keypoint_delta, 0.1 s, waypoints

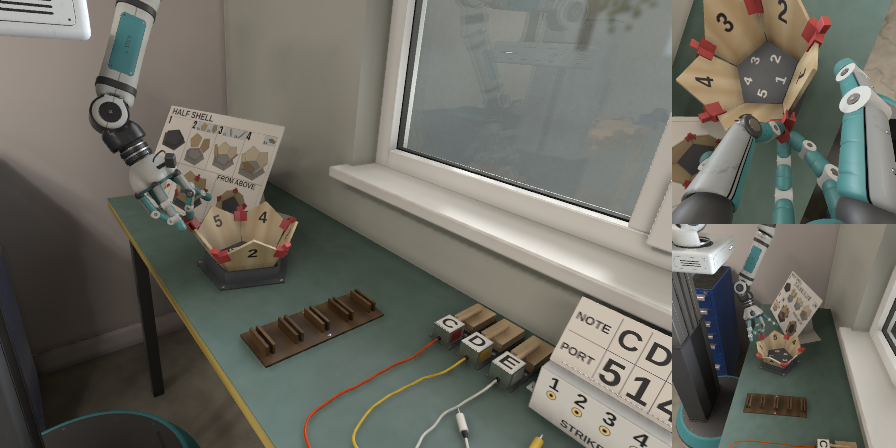R -313 373 842, 54 84 -3, -84 54 -3, 6, tips 0 -12 146, 89 -29 145, 6 9 145, -6 8 146, -97 -32 142. Base. Camera 486, 3 40 92, 100 -7 0

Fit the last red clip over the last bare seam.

R507508500499501502489505501t500526481i500500500m487481484r512477482l498499498 B500500500
